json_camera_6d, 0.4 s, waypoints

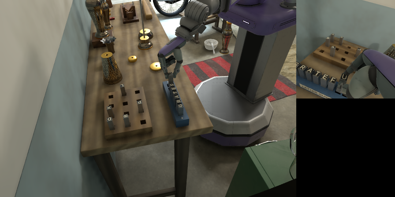R 83 -86 760, 12 94 31, -99 15 -7, 0, tips 16 37 121, 16 63 122, 7 33 70, -8 29 64, -17 31 57. Base. Camera 564, -9 -72 -69
{"arm": {"position": [0.083, -0.086, 0.760], "rotation": [0.112, 0.301, -0.947, -0.986, 0.151, -0.068], "gripper": 0.000, "thumb": [0.016, 0.037, 0.121], "index": [0.016, 0.063, 0.122], "middle": [0.007, 0.033, 0.070], "ring": [-0.008, 0.029, 0.064], "little": [-0.017, 0.031, 0.057]}, "base": [0.000, 0.000, 0.000]}

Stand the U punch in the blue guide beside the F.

{"arm": {"position": [0.084, -0.080, 0.765], "rotation": [0.108, 0.305, -0.946, -0.989, 0.125, -0.073], "gripper": 0.000, "thumb": [0.018, 0.053, 0.114], "index": [0.018, 0.046, 0.117], "middle": [0.007, 0.032, 0.070], "ring": [-0.008, 0.029, 0.064], "little": [-0.016, 0.031, 0.057]}, "base": [0.000, 0.000, 0.000]}
